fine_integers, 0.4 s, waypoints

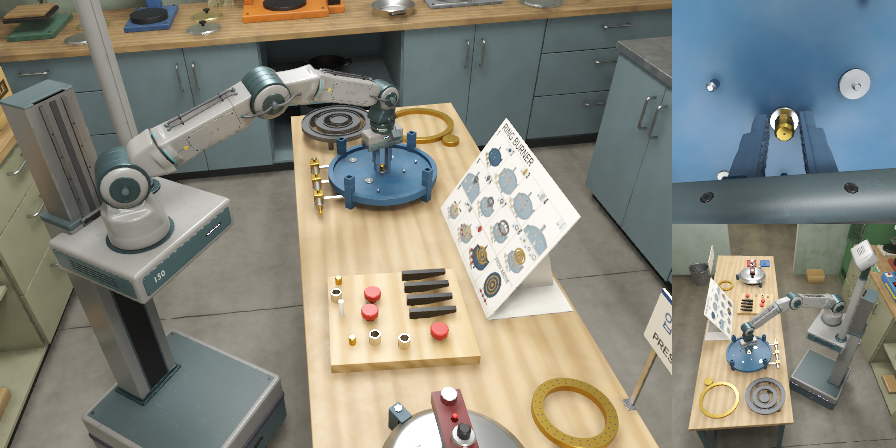R 440 584 59, 0 0 -100, -58 -82 0, 25. Base. Camera 1044 -694 922, -41 68 -60, 87 49 -5
43995,58379,5942,29922,-9538,-26,2476,0,0,0

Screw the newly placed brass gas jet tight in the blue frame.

44043,58313,5885,31334,2085,-18,2476,0,0,0
